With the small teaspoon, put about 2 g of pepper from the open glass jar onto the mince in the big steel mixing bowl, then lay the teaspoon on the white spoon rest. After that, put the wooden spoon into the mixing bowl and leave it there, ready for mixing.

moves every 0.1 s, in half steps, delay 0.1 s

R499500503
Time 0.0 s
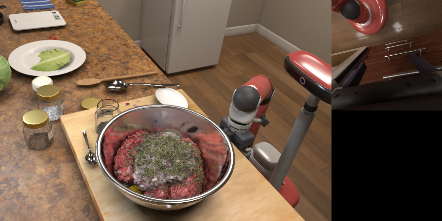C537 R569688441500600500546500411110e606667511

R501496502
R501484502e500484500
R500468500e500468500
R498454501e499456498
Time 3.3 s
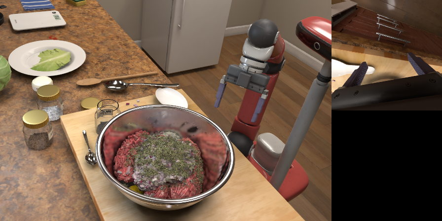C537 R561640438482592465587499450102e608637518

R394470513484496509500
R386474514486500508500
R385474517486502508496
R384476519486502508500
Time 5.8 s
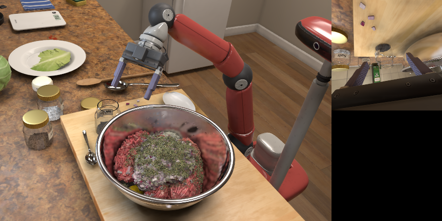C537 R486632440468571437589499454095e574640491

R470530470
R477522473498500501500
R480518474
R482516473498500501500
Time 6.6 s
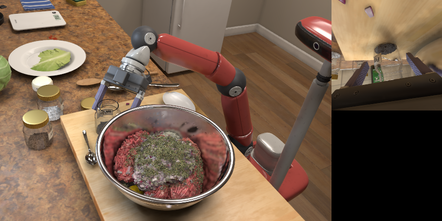C537 R475643427467570436589500454095e568643485

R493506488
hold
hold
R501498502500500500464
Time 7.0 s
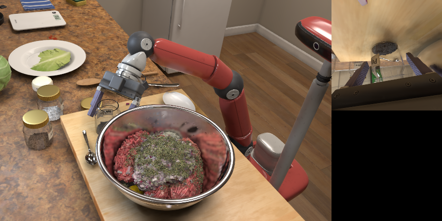C537 R473645423467570436589500454095e566644483

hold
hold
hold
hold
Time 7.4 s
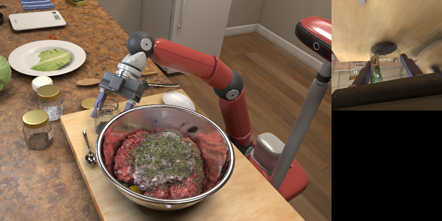C537 R473645423467570436589500454071e566644483

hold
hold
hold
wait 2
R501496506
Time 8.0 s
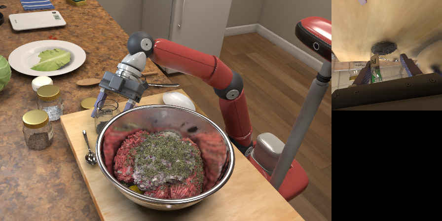C537 R473645423467570436589500454071e566644483

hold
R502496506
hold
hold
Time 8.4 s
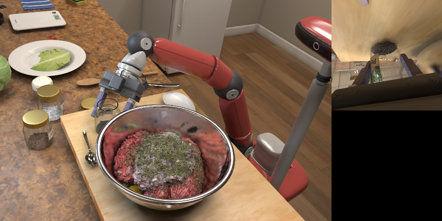C537 R473645423467570436589500454071e566644483

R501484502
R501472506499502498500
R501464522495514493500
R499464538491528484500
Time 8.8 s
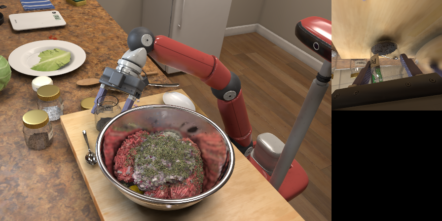C537 R473641424467570437588499452071e564645483

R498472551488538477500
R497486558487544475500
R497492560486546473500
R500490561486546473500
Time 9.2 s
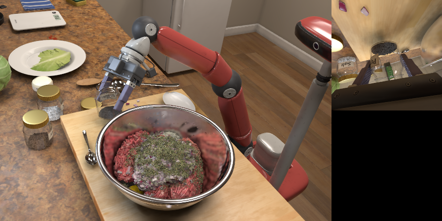C537 R472637434461570441570481431071e565644485

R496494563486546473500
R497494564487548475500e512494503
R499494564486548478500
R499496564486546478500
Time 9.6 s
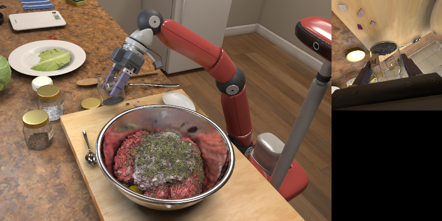C537 R472636447455573448538463415071e568643488

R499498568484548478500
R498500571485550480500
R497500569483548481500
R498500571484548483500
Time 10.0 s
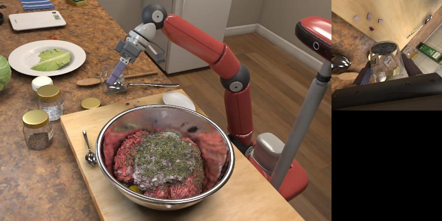C537 R471636460450575457501450413071e572641490

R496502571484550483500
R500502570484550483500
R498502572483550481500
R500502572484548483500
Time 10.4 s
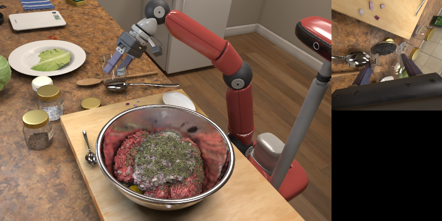C537 R470637472446576465470443423071e575640493

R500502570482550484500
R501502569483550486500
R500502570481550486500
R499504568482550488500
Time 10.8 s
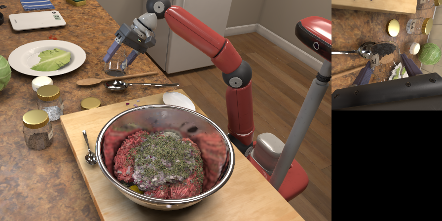C537 R470637488444580476436441451071e575640494

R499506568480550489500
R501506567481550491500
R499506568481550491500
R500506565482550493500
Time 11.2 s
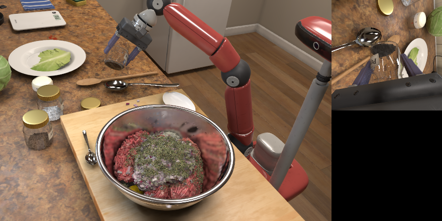C537 R470639502443581485420442486071e574640495

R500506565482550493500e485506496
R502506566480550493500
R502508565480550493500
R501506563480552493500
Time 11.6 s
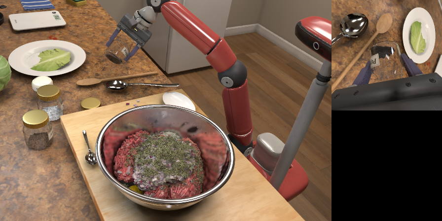C537 R470641516444583494419447524071e571641495

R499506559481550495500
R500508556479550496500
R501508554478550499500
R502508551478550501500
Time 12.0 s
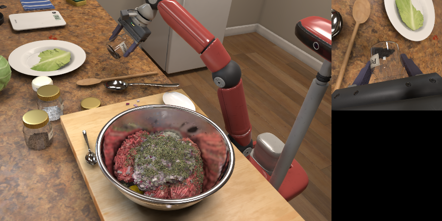C537 R469643528446584501432456559071e566642496

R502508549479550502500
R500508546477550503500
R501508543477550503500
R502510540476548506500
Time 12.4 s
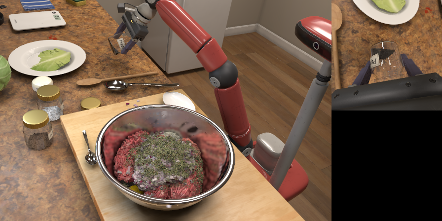C537 R469644537446584506455465582071e564643497

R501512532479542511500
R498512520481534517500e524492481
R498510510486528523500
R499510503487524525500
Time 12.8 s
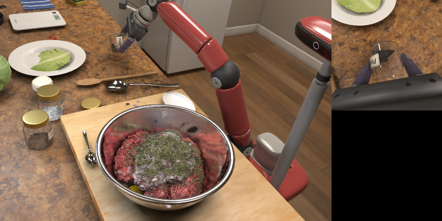C537 R469648544442581510488479597071e565643496

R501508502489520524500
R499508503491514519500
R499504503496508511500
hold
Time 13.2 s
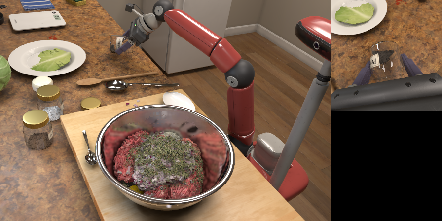C537 R468650544432572513502485599071e576639493

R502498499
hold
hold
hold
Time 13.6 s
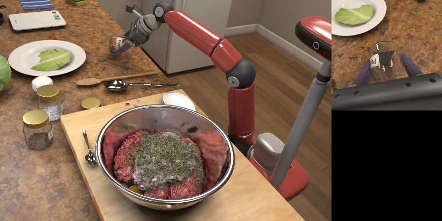C537 R468650544431571513504485599071e577639493

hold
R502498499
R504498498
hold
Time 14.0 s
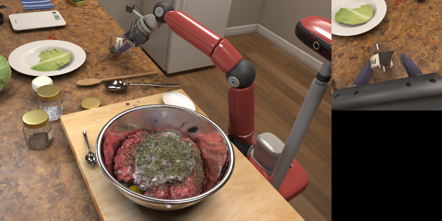C537 R468650544431571513504485599071e577639493

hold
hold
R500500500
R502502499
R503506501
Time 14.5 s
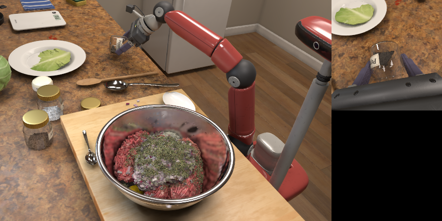C537 R468650544431571513504485599071e578639493

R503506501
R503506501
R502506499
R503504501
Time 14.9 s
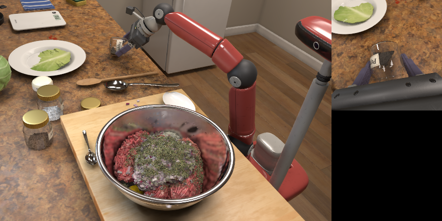C537 R468652543431571513504485599071e578639493

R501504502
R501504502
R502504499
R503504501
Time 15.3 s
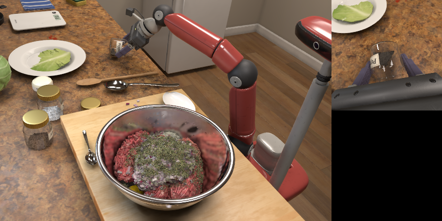C537 R468653544431571513504485599071e579639493

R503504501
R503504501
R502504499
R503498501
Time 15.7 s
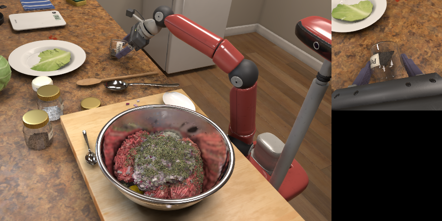C537 R468654544431571513504485599071e579639492

hold
hold
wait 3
R502498499500500500521
hold
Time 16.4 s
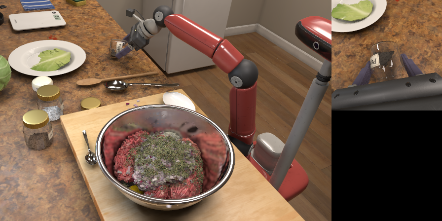C537 R468654544431571513504485599071e579639493

hold
hold
hold
R507492501
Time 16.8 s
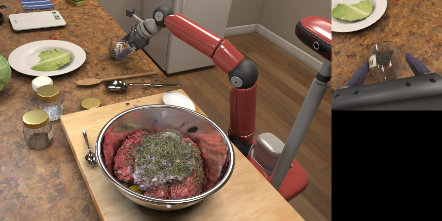C537 R468654543431571513504485599092e579639492

R515482500
R529464496
R538450492
R545442489
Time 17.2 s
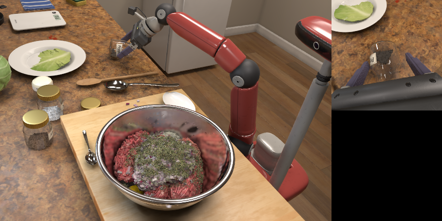C537 R471650543431571513504485599092e581638493

R546442487498498501492
R544446475496488502500
R539452459496478502480
R533462440494466502500
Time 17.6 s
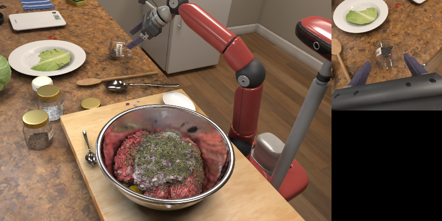C537 R479640541431571512502486599084e586637492

R528470423491456504487
R522478414488450503500
R519482413488448503486
R519484413488448503500
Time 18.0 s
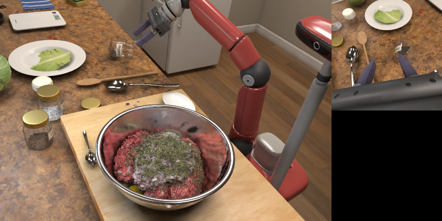C537 R486632525429569487473491596058e590637493

R521484413488448503486
R523482412488448503500
R524482414489446505487
R524484414489446505500
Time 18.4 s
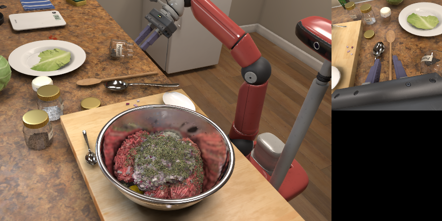C537 R490629506438566457440497580031e591636497

R525484415488448503490
R525482417488450503500
R525482422488450503494e483504566
R521486439491460504500e479506557
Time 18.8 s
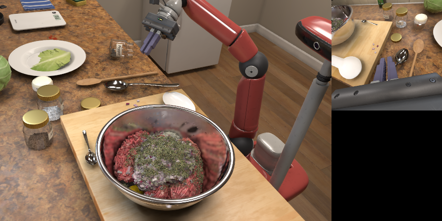C537 R494626490455561435417500556006e590636507

R513492455494472502500e479506542
R508494479496486502500e488504523
R505496491e493500509
Re498500501
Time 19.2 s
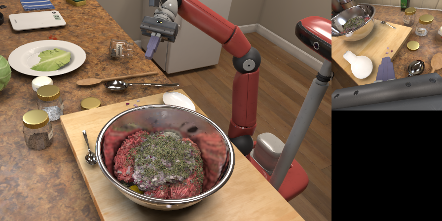C537 R498624478473556422406500533000e586637516

R501498502500500500500
hold
hold
hold
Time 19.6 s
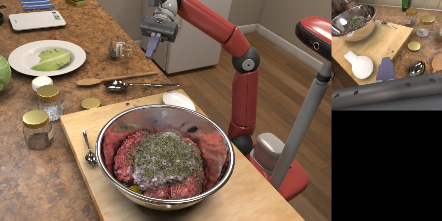C537 R498623478473556421405500532000e586638516

R502498499
R503496497501500502500
R507492491502500504500
R510488483502500506500
R510484474502500506500
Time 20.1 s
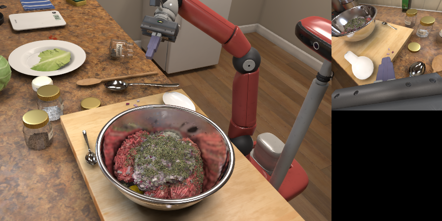C537 R498622477472556422405499532000e586637515

R510482467505500507500e509496485
R512480462506500508500e512496482
R513480453507502510500e512496473
R511484445507502510500
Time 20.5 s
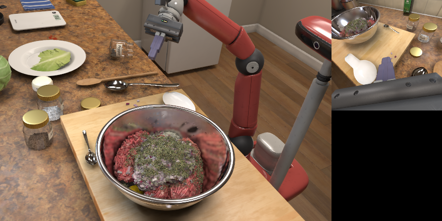C537 R500619470469557424406492532000e588636511

R506486439508500508500e502500464
R503492431508500508500e500500465
R499496422508498508500e497500462
R493504418509500507500e491504454
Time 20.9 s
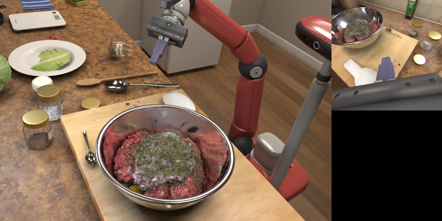C537 R502617456466559427406485532000e590636504

R483512420509500505500e482506453
R476522414508498503500e478508453
R472528425505498502500e474508459
R466534432504498500500e467510464
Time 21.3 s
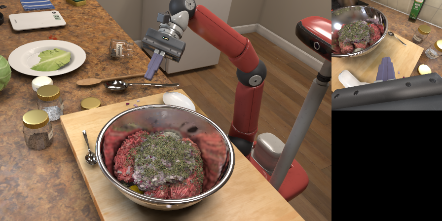C537 R498620440464563431407480530000e586637494

R460538437503498497500e461512469
R454540444e456512473
R451542451498500494500e454514479
R450542460497500493500e452516484
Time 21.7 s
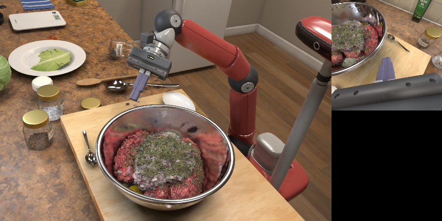C537 R489629426466565432406482529000e578639488

R450542469495500493500e449514492
R449538478492500492500e451518497
R452534486492500492500e451518502
R453528492491500493500e452516505
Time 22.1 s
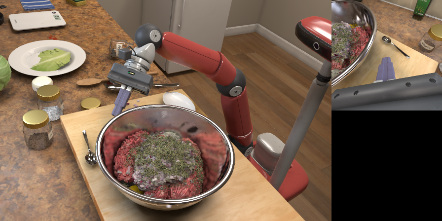C537 R478637420470564430405488530000e568643486

R458524498491500493500e458514509
R462518503491502493500e462514512
R467514505491502493500e466514512
R471512508491502495500e472512512
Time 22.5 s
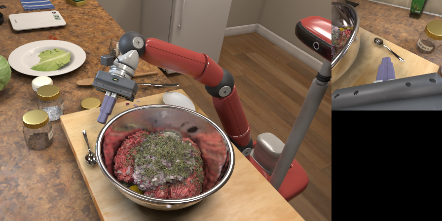C537 R469642419473561426405495531000e560646487

R475508508492502497500e476510510
R482504508492500497500e482508510
R490502507495500498500e485506506
R495500504
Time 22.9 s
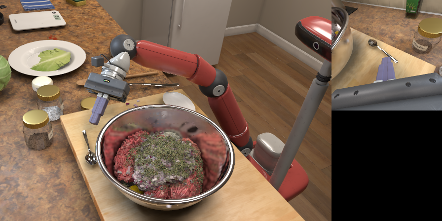C537 R465644420474558423405499532000e555648490

R499498503
hold
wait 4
R502500504
hold
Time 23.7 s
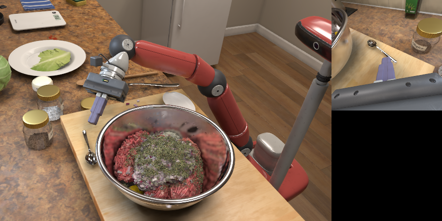C537 R464644421474558423405500532000e554648490

hold
hold
R501498502
R498500501
R497502499
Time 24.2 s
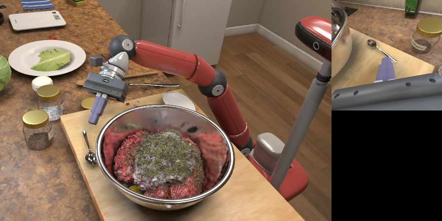C537 R464644421474558423405500532000e554648490

R497504497
R497504497
R495504498
R494504496
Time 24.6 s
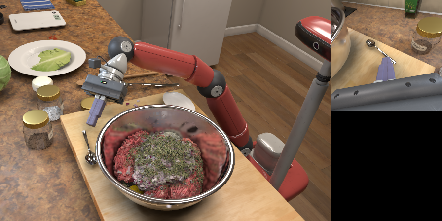C537 R463646420474558423405500532000e553649490

R494504496
R494506496
R494506496
R494506496
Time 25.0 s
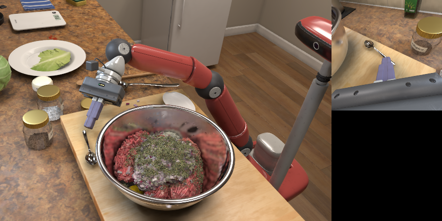C537 R461647419474558423405500532000e552650489

R496506495
R497506497
R497508499
R498508501
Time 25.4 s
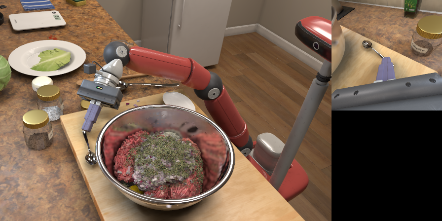C537 R460649418474558423405500532000e551651488

R501506502
R503504501
R501504502
R501506502
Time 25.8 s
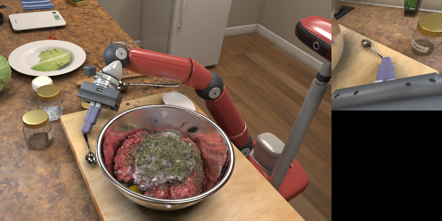C537 R460650417474558423405500532000e552650489

R501498502
hold
hold
hold
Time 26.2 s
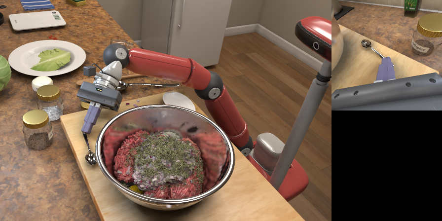C537 R460650417474558423405500532000e551650489

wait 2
R502500504499504498500
R505502507499508498500
R511502510500516500500
R514502513502526499500
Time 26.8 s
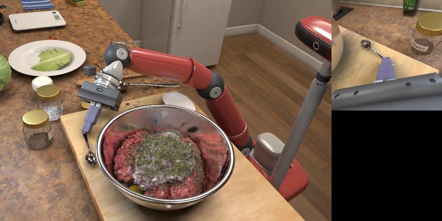C537 R460650418472558423406501534000e553649489

R518502516504534498500
R521502519506536498500
R522502521506536498500
R521502519503538497500
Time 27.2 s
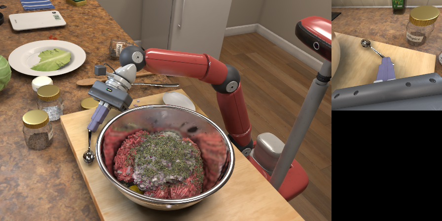C537 R464650420457559432416500554000e566643490

R519500520503536497500
R519500520503534497500
R513500516502526499500
R511500510500518500500
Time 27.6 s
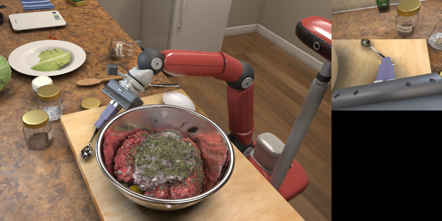C537 R468650424442561446432500573000e577639492

R505500507500510500500
hold
R501494502
R501486502500498500510
